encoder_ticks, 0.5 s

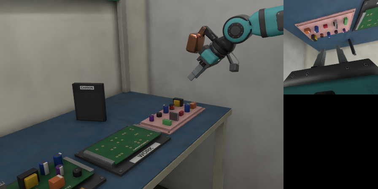R joints 12 -21 121 -4 37 5, 580 -116 190, 65 -17 -74, 26 97 0, 34. Camera 420 795 391, 36 -89 -28, -93 -37 -4
2180,1815,3426,2004,2470,2108,34

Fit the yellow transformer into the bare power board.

2170,1806,3443,1984,2444,2136,34
